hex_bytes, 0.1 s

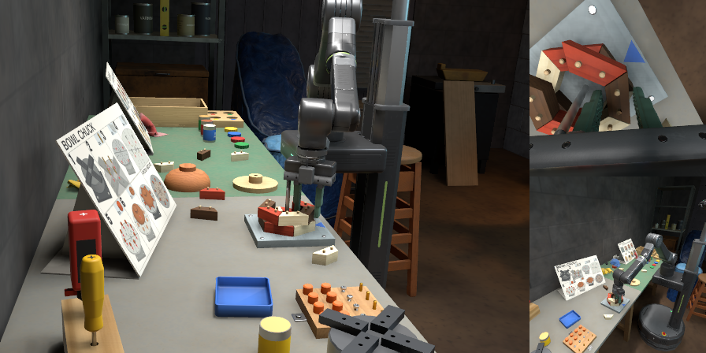R 123 463 1312, 0 100 0, 95 0 -31, 37. Base. Camera 527, 1 28 96, 100 -5 0

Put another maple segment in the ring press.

80280177A800800800AA7800800800
